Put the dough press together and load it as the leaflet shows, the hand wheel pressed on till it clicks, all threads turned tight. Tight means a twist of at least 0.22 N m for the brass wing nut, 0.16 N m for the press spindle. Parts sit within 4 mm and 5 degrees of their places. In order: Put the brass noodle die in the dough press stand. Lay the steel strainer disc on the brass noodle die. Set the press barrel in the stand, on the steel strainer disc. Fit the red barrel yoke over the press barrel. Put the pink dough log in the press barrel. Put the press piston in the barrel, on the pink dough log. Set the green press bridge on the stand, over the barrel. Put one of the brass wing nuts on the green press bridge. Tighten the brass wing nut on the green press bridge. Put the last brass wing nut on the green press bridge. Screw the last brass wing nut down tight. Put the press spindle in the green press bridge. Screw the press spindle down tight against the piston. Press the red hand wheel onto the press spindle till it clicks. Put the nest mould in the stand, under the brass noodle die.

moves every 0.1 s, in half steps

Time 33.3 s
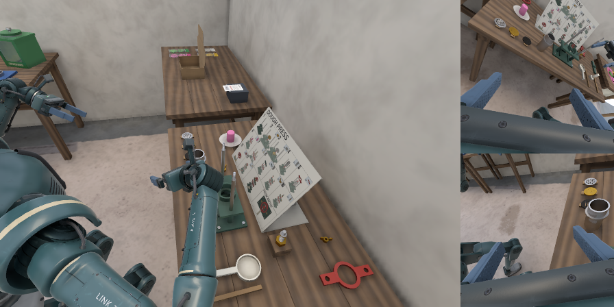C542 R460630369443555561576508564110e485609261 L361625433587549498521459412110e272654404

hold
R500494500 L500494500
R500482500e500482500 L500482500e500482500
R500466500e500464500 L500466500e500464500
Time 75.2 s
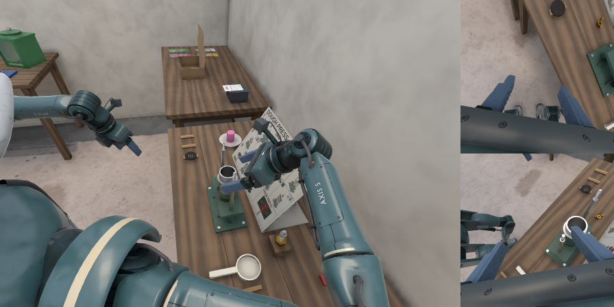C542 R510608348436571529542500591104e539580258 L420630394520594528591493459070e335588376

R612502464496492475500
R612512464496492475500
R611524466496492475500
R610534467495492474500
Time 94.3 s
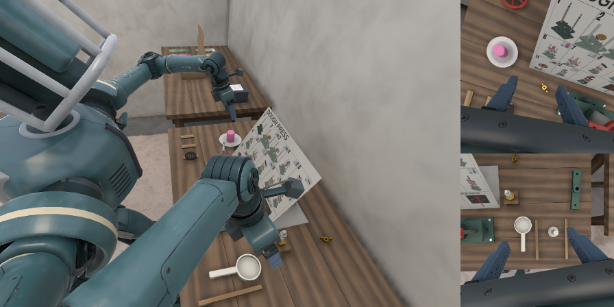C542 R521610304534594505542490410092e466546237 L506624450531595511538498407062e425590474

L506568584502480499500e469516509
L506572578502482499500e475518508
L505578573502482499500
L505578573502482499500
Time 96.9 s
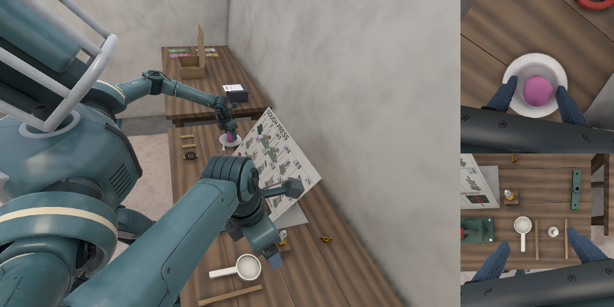C542 R521610304534594505542490410092e466546237 L510678485527594521561500421062e423606473

L500498500500498500497
L500498500500498500496
hold
L500500500500500500497
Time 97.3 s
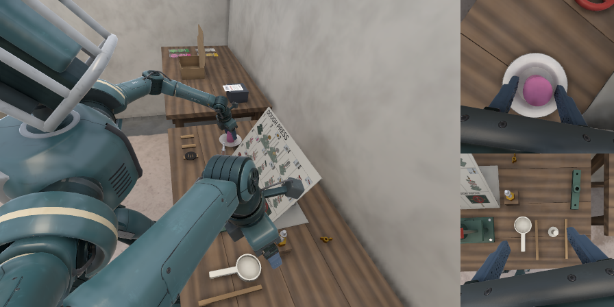C542 R521610304534594505542490410092e466546237 L510678485527594521562500421055e423606473

hold
L500500500500500500497
hold
L500500500500500500497
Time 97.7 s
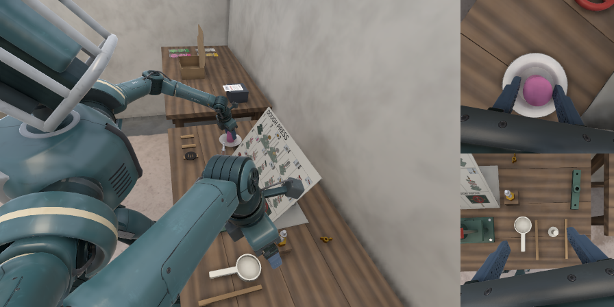C542 R521610304534594505542490410092e466546237 L510678485527594521562500421049e423606473

hold
L500500500500500500497
hold
L500500500500500500497
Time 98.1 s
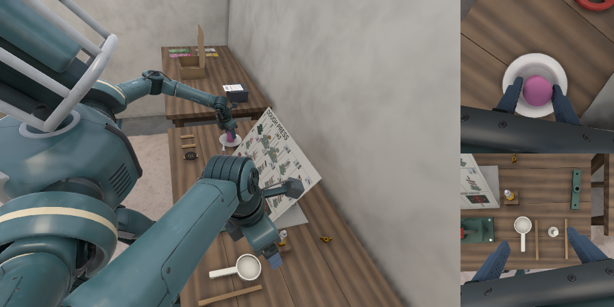C542 R521610304534594505542490410092e466546237 L510678485527594521562500421046e423606473

hold
L500500500500500500497
hold
L500500500500500500497
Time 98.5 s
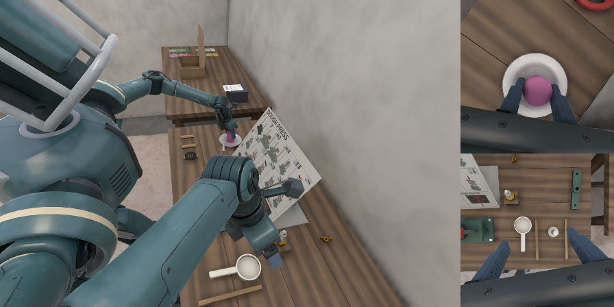C542 R521610304534594505542490410092e466546237 L510678485527594521562500421038e423606473

hold
L500500500500500500497
hold
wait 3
L500484500
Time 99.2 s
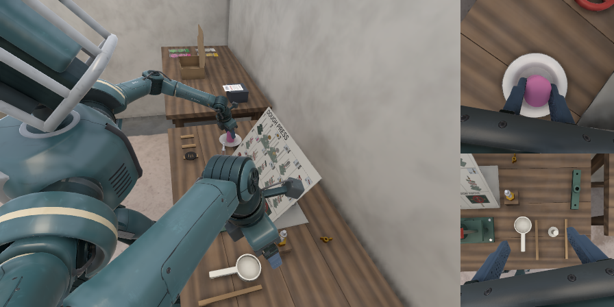C542 R521610304534594505542490410092e466546237 L510678485527594521562500421035e423606473

L498462500500502500500e490476506
L491428494500506500500e481468510
L481406485500510500500e466468512
L472396479500514502500e458464512
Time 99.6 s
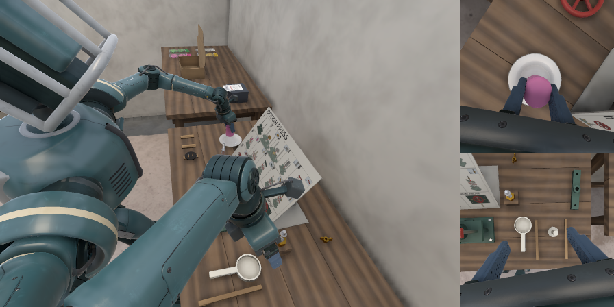C542 R521610304534594505542490410092e466546237 L508665483528594520559500419035e419601475

L467394475500516502500
L465396473500518502497
L466396471500518502496
L466398463500518502500
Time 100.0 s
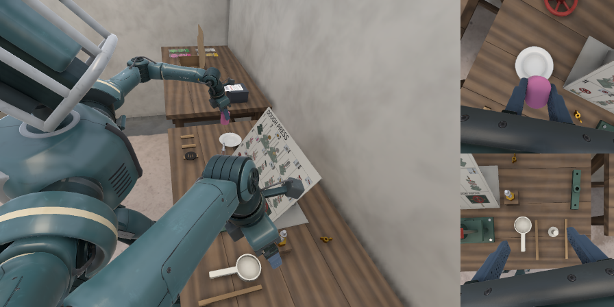C542 R521610304534594505542490410092e466546237 L501645478529594517549500413031e410595477

L469404451500518502500
L471416435500520502500
L474428422500522502500
L478444406498522501500
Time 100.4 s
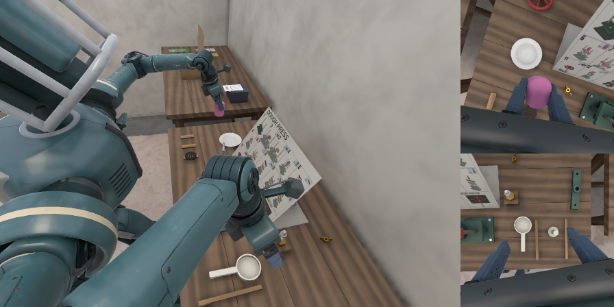C542 R521610304534594505542490410092e466546237 L494625464531594512535501406031e407591477

L482460395498520501500
L488478390500520500500
L493488385500520500500e540486495
L495496386498518500500
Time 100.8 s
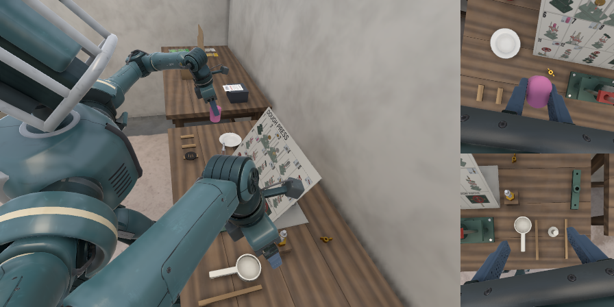C542 R521610304534594505542490410092e466546237 L491619445532594508522501402031e414589476

L495500386498518500500
L493502385498518500500
L493500385498518500500
L493498385498516500500
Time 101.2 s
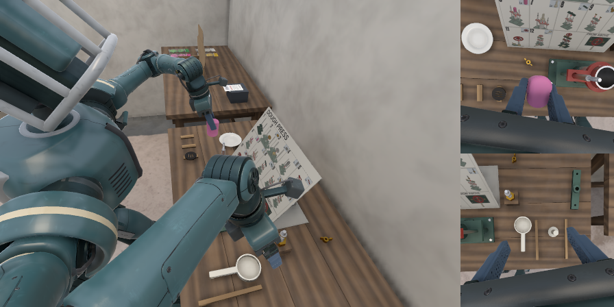C542 R521610304534594505542490410092e466546237 L490619417533594503508500400031e427587473

L495498386498516500500e586480459
L495500386498518500500e586478453
L497500386500520500500e587480445
L517500395500520500500e587488437
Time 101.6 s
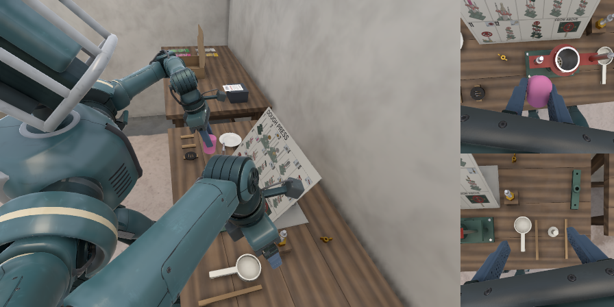C542 R521610304534594505542490410092e466546237 L489619393533594499495500400031e446583463

L543500408499520498500e578494435
L568500434499518498500e558498446
L577502463499514498500
L557512485498510500497
